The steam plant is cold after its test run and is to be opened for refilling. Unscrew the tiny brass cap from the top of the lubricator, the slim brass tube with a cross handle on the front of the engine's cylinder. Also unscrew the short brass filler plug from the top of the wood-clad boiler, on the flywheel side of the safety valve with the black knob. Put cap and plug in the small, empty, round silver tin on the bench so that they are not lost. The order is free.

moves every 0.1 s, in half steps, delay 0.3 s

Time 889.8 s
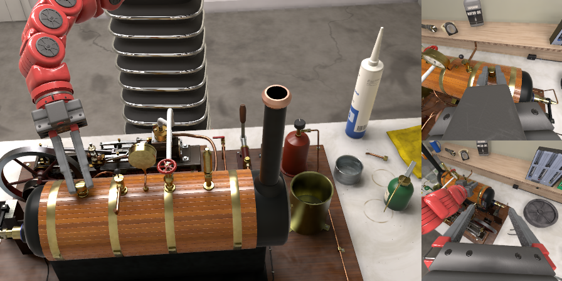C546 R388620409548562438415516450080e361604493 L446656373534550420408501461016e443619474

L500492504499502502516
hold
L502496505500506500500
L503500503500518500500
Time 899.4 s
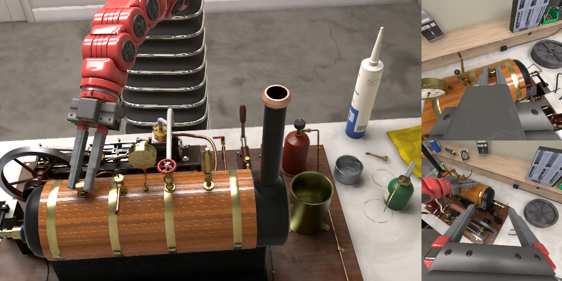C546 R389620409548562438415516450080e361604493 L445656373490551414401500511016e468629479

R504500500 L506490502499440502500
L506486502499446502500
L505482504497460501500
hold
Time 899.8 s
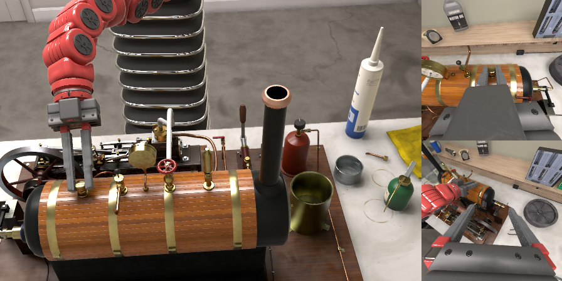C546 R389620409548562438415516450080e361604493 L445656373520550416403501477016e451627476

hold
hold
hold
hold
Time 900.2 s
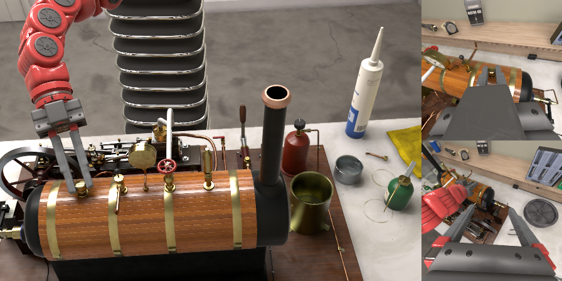C546 R389621408548563438415516450080e361605493 L446656373534551421408501461016e443619474

L503494508500500500500
hold
hold
hold
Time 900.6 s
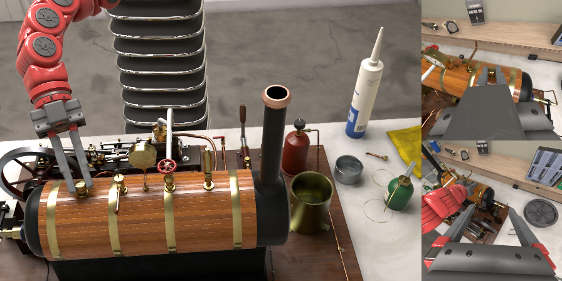C546 R389620409548563438415516450080e361605493 L446656373534551421408500461016e443618474

L504496506
hold
R503496503
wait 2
L502490505498500499516
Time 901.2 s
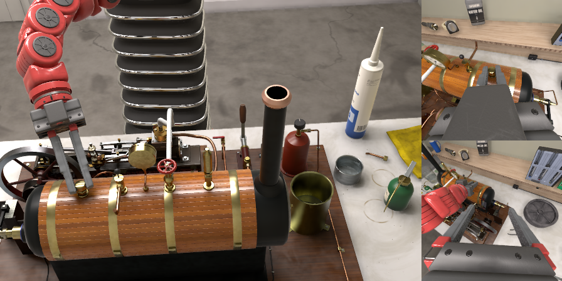C546 R389620409548562438415516450080e361605493 L446656373534551421408500461016e443618473

L500486504497504501500
L499488504498518499500
L500496504498532499500
L501500503497544501500
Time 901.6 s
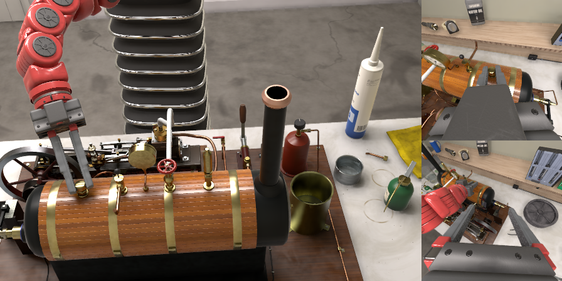C546 R389620409548562438415516450080e361604493 L446656373534551421408500461018e443618474

L503508503499556502500
R503498503 L501506503499564502500
L502498501497570501500
L500490500497574503500e641484496
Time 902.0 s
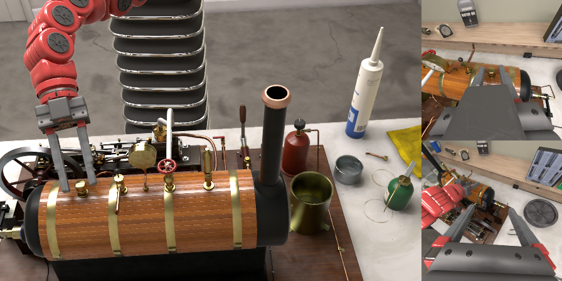C546 R389620409548562438415516450080e361604493 L445656373521551416403501476032e452628477

L496486500497576503500e660448480
L496490505497576501500e665424465
L502496507499570502500e647426457
L512502507501564503500
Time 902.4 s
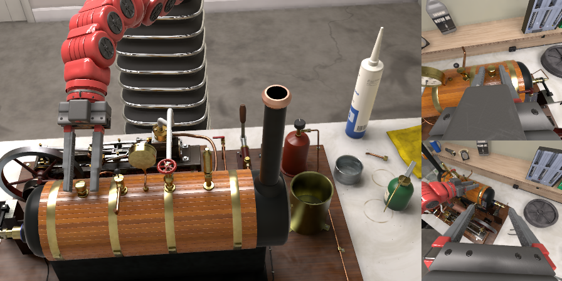C546 R389620409548562438415516450080e361604493 L445657373490551415401500512032e470629478

L513498505501554503468
R501498503 L509490505499542504500
L499492508497530501500
L498492506497516501500
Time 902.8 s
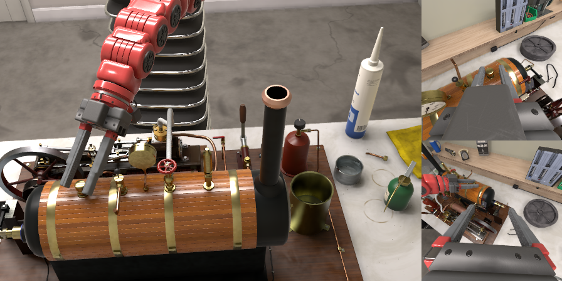C546 R389620409548562438415516450080e361605493 L444657373461551424411500546032e489621472

R500496504 L506494502498496499500
L508494501500470500500
R505496504 L508494501498452499500e465468523
L506494502498444499500
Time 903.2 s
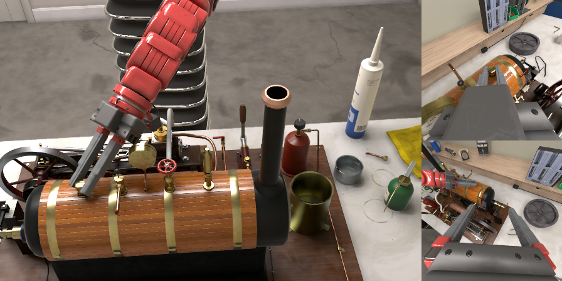C546 R388620409548562438415516450080e361605493 L444657373449551431420499559016e492623470

L502492501497442501500
L502492501497440501500
R505496504 L504494501497436503500
L504496501497436501500
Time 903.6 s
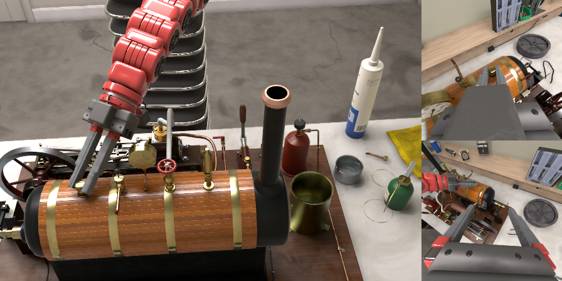C546 R388620409548562438415516451080e361604493 L444657373467551421408501539016e484621475

R500496506 L506496502497434501500
L506496502498434499500
L506494502498434499500
R503500499 L506488502498438499500
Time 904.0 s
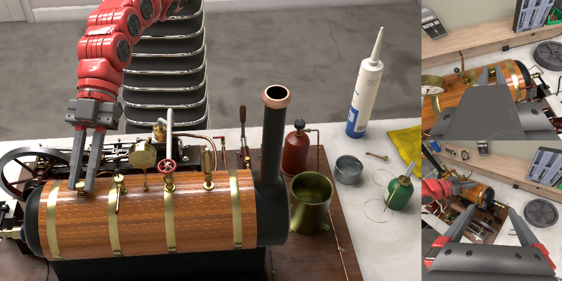C546 R389620409548562438415516450080e361604493 L445657373493551414400500508016e464630478

L506484502498442499500
L507482505496456500500
L505482504
hold
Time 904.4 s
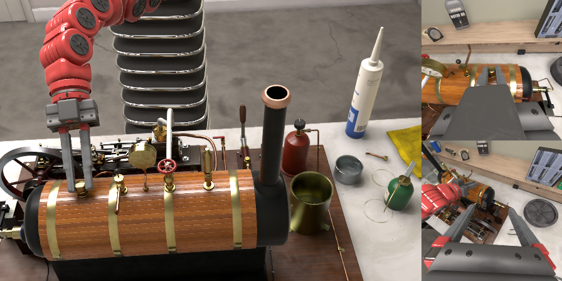C546 R389620409548562438415516450080e361605493 L445657373525552418404501472016e449624475

R505496504
hold
hold
L505478510502500501500
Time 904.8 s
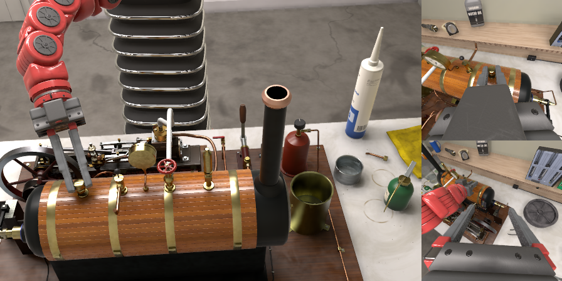C546 R388620409548562438415516450080e361604493 L445655373534550420408500461016e443618474

L507462520504498500500
L516454547512492502500
L527456575522486504500
L550466600533478504500
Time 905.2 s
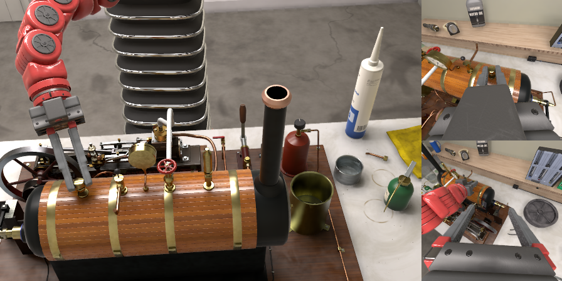C546 R389620409548562438415516450080e361604493 L445654373534550421408500461016e443618474

L567476611539474504500
R501498503 L587480608542472503500
L605484602542470501500
L624490590542470501500
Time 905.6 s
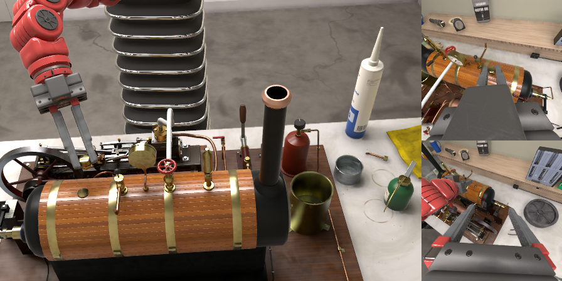C546 R389620409548562438415516450080e361604493 L450648384538559429411503455016e444618478

L634498581542470501500
L643506569540472502500
L646514560537474503500
L645520551533478504500
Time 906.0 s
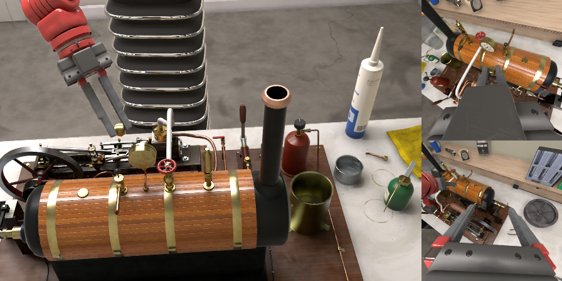C546 R388620409548562438415516450080e361604493 L466646399546573449418512444016e449614477

L643528542530480505500e606480463
L640536538527484508500e623480470
L641542534524486509500e631482475
L642548533521488512500
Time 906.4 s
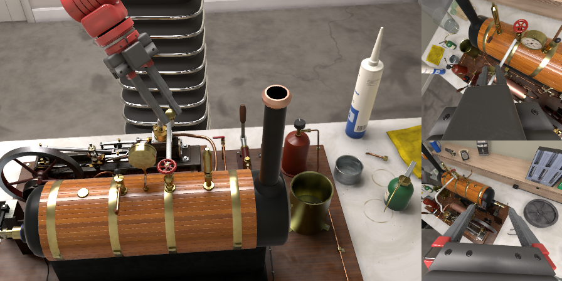C546 R389620409548562438415516450080e361604493 L487649407550581470426522437016e461612472

R503496503 L640554532518490513500
L636558530515492516500
L635560528511496515500
R503498503 L633562527509500516500
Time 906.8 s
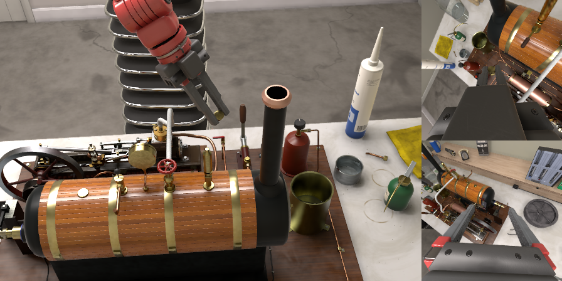C546 R389620409548562438415516450080e361605493 L508655412548587485429528435016e480610469

L633566527505502515500
L630568528502504516500
L628572529498506516500
L623574532495510518500
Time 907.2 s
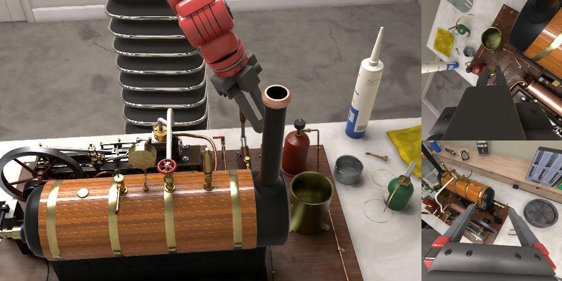C546 R389620409548562438415516450080e361604493 L529665416540591492429526435016e497616469

L622578534492512516500
L616580538490514515500
L613584541485516516500
L604588546484518515500
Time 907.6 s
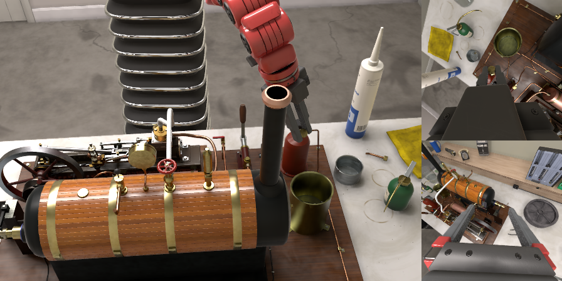C546 R389620409548563438415516450080e361605493 L548677420532594491425520437016e514624473

L594590551484520515500
L580584550483518511500
L565580548486516510500
L545568534489512506500
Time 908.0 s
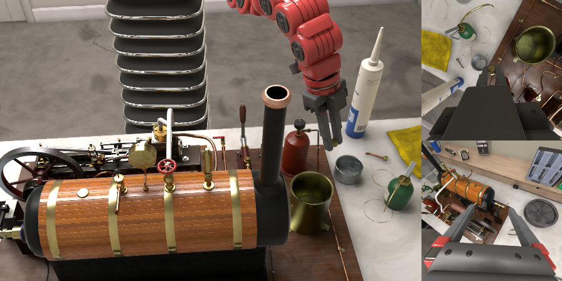C546 R389620409548563438415516450080e361604493 L565690426523596483418509443016e530634483

L529558520492508503500
L514542509
L505524504497502501500
hold
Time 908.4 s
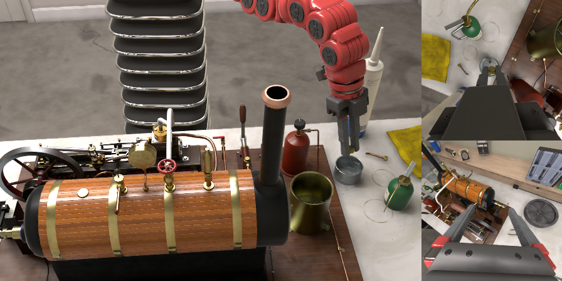C546 R389620409548563438415516450080e361604493 L576702432516595475414501450016e538642491

hold
hold
hold
hold
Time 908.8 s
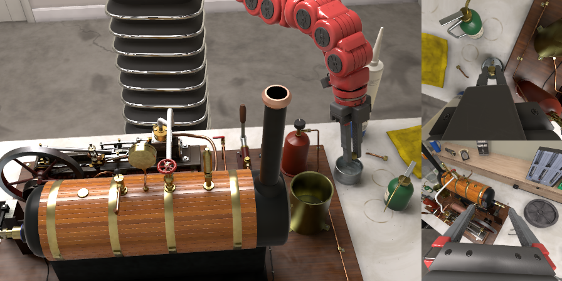C546 R389620409548563438415516450080e361604493 L577707432515595473413500451016e539644492

L497496501
hold
hold
L497496501
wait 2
L499512502
L500526500
L500540500
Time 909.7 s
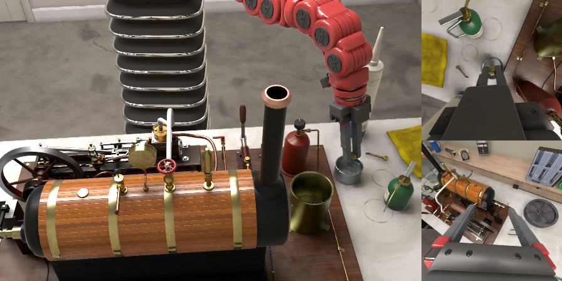C546 R389620409548563438415516450080e361604493 L576707432515595473413500451016e538644492

L500544500
L500540500
L499532502
L500522500
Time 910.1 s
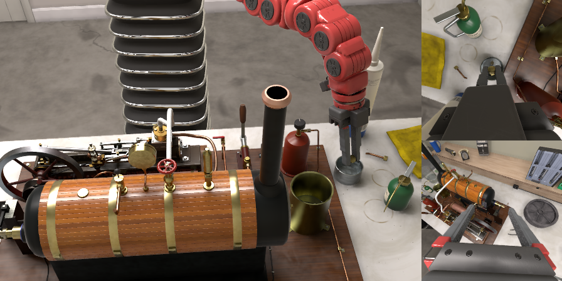C546 R389620409548563438415516450080e361604493 L577711432515595473413500451016e539645492

L502518501498500499510
L499512502500500500503
L499506504500500500500
hold
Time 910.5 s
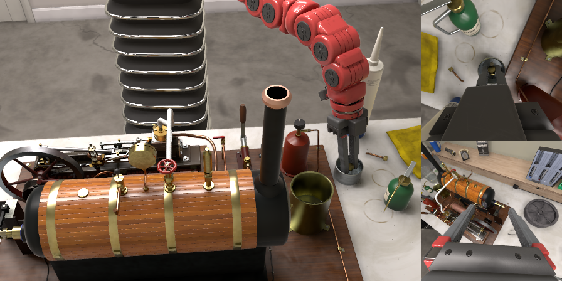C546 R389620409548563438415516450080e361604493 L577716431515595473413500451016e540646492

hold
hold
hold
L501498503
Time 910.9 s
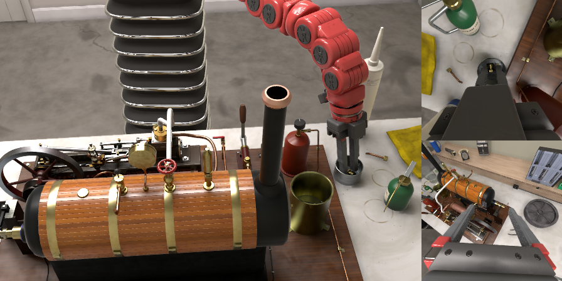C546 R389620409548563438415516450080e361604493 L577718432515595473413500451019e539647492

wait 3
L499484504
L496468505
L495444509
L494422511
L493398512
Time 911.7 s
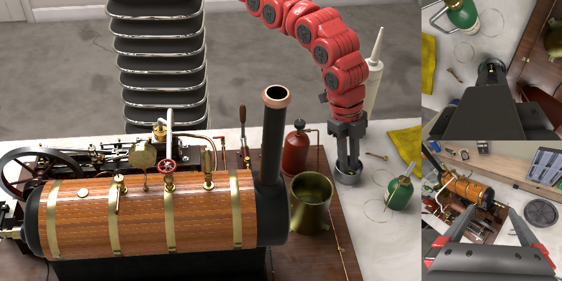C546 R389620409548563438415516450080e361604493 L577716432515595473413500451019e539647492

L492384514500500500531
L493382512
L496390511
L497408507
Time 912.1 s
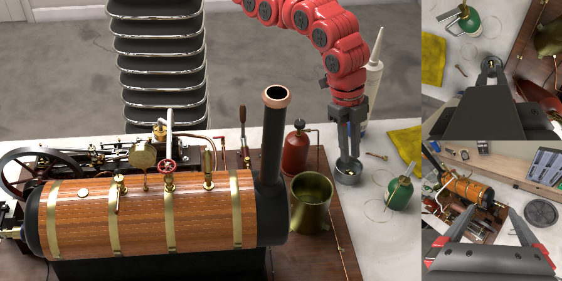C546 R389620409548563438415516450080e361604493 L576703434515595473413500451019e537644493

L498426506
L499452504
L499472502
hold
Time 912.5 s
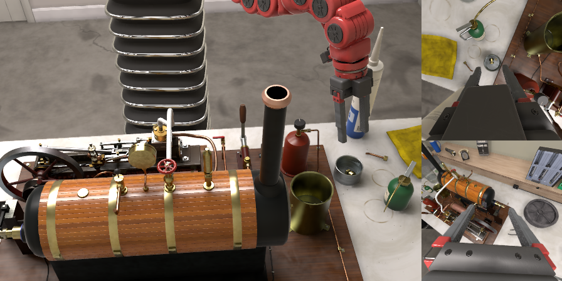C546 R389620409548563438415516450080e361604493 L575689435515595473413500451050e537638492

hold
hold
hold
hold
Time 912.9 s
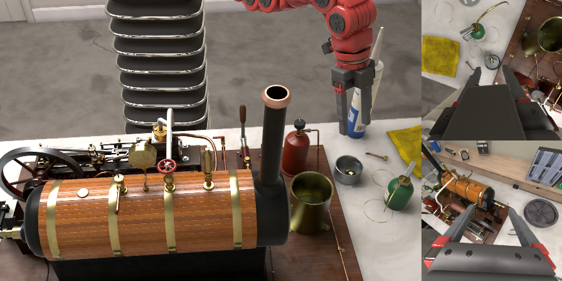C546 R389620409548563438415516450080e361604493 L575685435515595473413500451050e537636491

hold
hold
hold
hold
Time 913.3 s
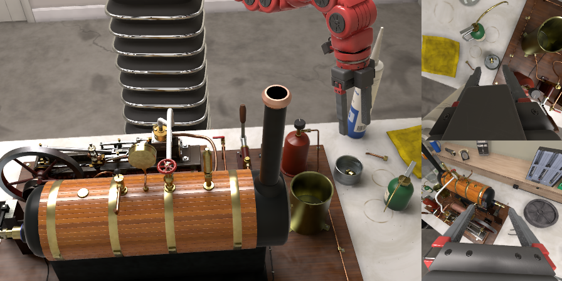C546 R389620409548563438415516450080e361604493 L575685435515595473413500451050e537636491

hold
hold
hold
hold
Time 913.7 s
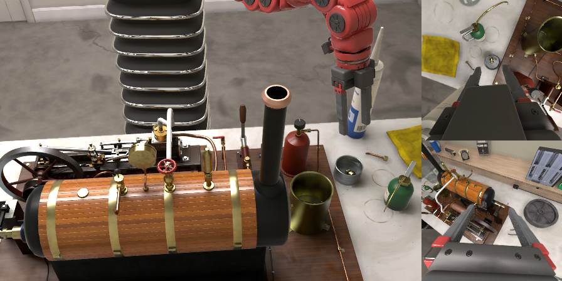C546 R389620409548563438415516450080e361604493 L575685435515595473413500451050e537636491

done
